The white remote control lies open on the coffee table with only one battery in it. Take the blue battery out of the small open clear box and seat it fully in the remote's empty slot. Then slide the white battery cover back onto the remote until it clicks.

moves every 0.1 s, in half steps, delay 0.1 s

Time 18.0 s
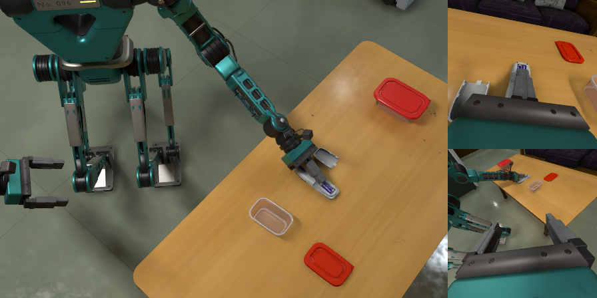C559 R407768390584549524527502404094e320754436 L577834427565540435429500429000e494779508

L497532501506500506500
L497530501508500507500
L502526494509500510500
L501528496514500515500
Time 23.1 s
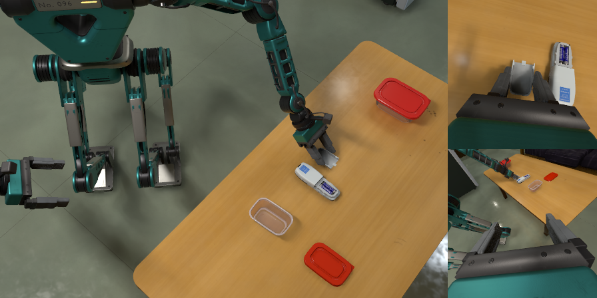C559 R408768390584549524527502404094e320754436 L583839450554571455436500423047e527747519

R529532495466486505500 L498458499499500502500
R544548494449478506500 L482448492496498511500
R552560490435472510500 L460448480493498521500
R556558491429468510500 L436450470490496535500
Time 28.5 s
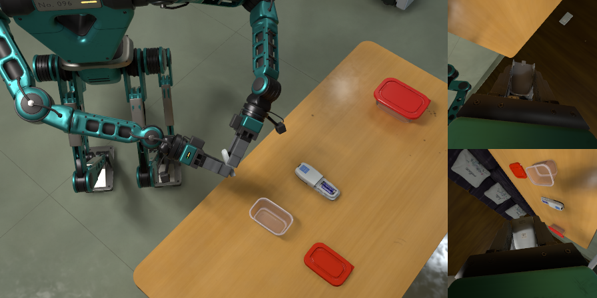C559 R505790411589538476485576564046e386749433 L507787415457553427515424436047e526743527

hold
hold
L500500500500500500500
hold
R501500498
hold
L500500500500500500525
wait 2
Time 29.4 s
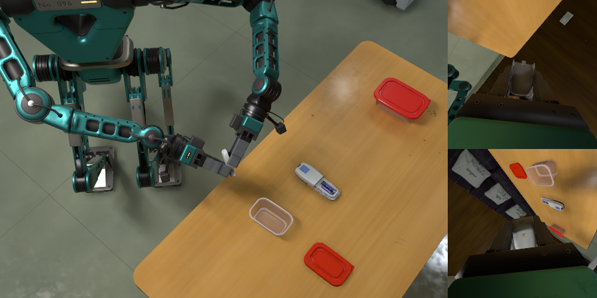C559 R505790411589538475485576564046e386749434 L507787415457553427514424436047e526743527

hold
hold
L500500500
L501498503
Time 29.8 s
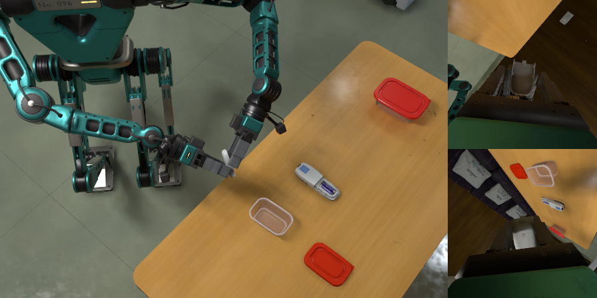C559 R505790411589538475486576564046e386749434 L507787415457553427514424436072e526743527

L509488516
L523482533501500498500
L547496543504502482500
R496498501 L566518543508506465500e494486525
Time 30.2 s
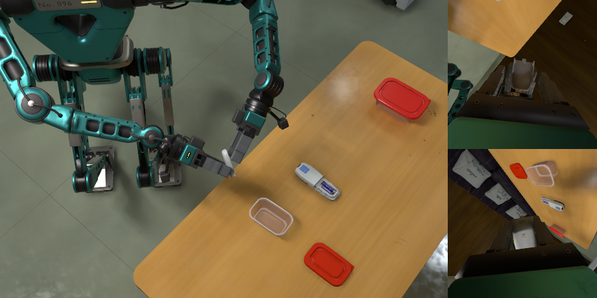C559 R506790411589538475486576564046e386749434 L509785419457554427514424436072e525743531

R479492506500498500500 L577544535510508451500e499492510
R463486509498496499500 L583562524511510443500e508490496
R457488509484486499500 L583568518512510439500e505502491
R459490509466472499500 L585568518515508437500e504504489
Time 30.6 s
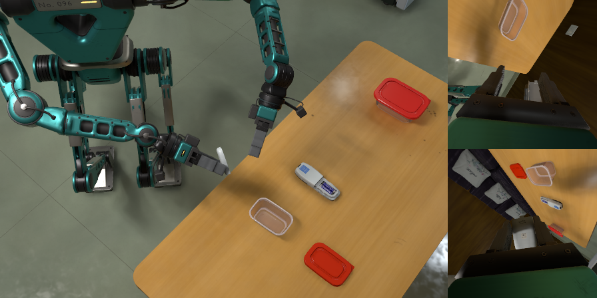C559 R501789412589538476485576563046e381749431 L526793427475570434484429431072e524740534

R461496508458462500500 L585564518514508439500
R464500507454458499500 L585564518512508439500
R466502505452458498500 L587564519513508437500
R466500505449458500500 L586560521512508439500
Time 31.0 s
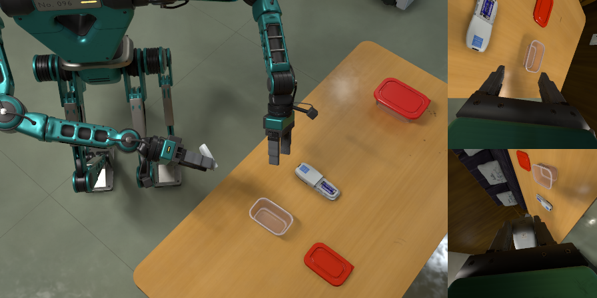C559 R492788414594532489473591531046e371747425 L544808431507581442450453427072e526741531

R464500507449458500500 L585558518512508439500e474556489
R462502506452458498500 L579558516511508443500e462570487
R462504506452458498500 L563556509509506455500
R463504504451458500500 L544552502506504470500
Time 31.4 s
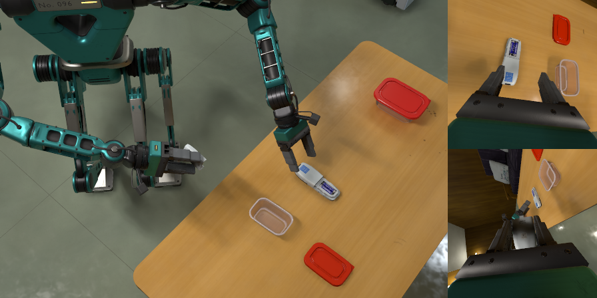C559 R484788415595531508471595485046e364744422 L563821435540576449431488428072e521751528

R463504504451460500500 L525542496503502484500
R463504504452460498500 L511530493
R461504504452458498500 L504514495
R461504504451458500500 L501504498
